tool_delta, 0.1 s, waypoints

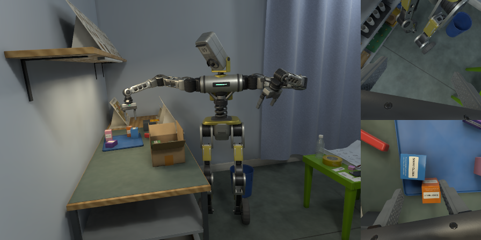R -411 404 1814, 6 99 -13, -92 0 -38, 61. L 497 281 1425, -25 87 44, 87 0 50, 110. Base. Camera 556, -1 23 97, 100 6 0

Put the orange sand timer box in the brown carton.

R457513504498499513500 L499500500500500499500 B500500500
